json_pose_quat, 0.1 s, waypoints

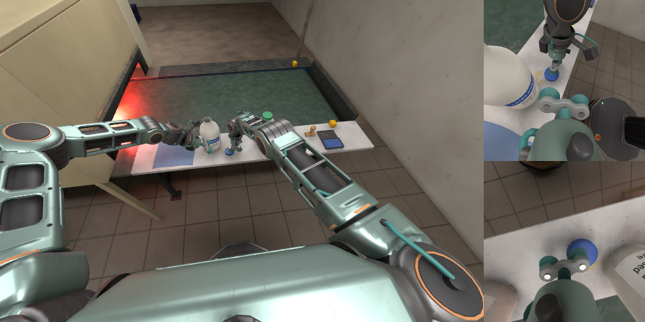R 673 -44 31, 0 8 -100, -1 100 8, 0. L 613 81 152, 13 -68 -72, -99 -15 -3, 40. Camera 120 -9 749, 55 -7 -83, -13 -99 0
{"right": {"position": [0.673, -0.044, 0.031], "rotation": [0.001, 0.003, -0.999, -0.040], "gripper": 0.000}, "left": {"position": [0.613, 0.081, 0.152], "rotation": [0.232, 0.700, -0.608, 0.293], "gripper": 0.040}}

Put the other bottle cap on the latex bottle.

{"right": {"position": [0.673, -0.043, 0.021], "rotation": [0.002, 0.004, -1.000, -0.028]}, "left": {"position": [0.614, 0.081, 0.152], "rotation": [0.231, 0.700, -0.610, 0.290]}}
